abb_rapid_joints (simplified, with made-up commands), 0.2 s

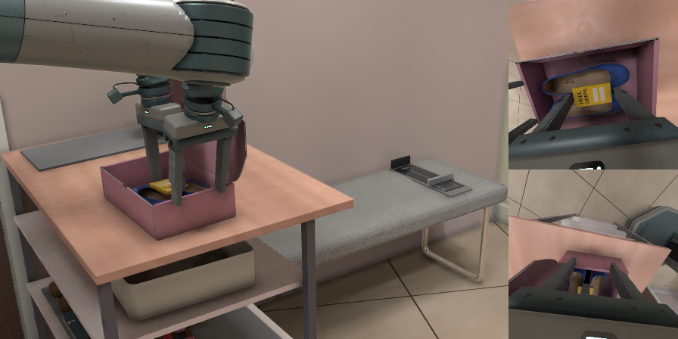R joints 81 19 -104 93 85 -62 -23, 578 16 827, -3 22 -98, -99 -15 0, 83. L joints 82 37 -109 104 78 -63 78, 565 171 799, 1 -9 -100, -14 99 -9, 102. Torso joints 737. Base. Camera 179 -1142 1331, 38 85 -36, 90 -42 -5
T_ROB_R: MoveAbsJ [80.8,18.8,-103.6,93.4,84.9,-62.2,-23.3], v10, fine, tool0;
T_ROB_R: g_MoveTo 83.2;
T_ROB_L: MoveAbsJ [81.6,37.4,-109.2,104.0,77.9,-63.0,77.7], v10, fine, tool0;
T_ROB_L: g_MoveTo 101.5;
Set_torso [737.3];
Set_base [0.0,0.0,0.0];

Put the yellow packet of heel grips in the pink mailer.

T_ROB_R: MoveAbsJ [79.0,18.0,-104.7,91.6,83.4,-61.4,-23.5], v40, fine, tool0;
T_ROB_R: g_MoveTo 83.7;
T_ROB_L: MoveAbsJ [81.9,37.3,-109.3,104.0,78.0,-63.3,77.8], v80, fine, tool0;
Set_torso [752.9];
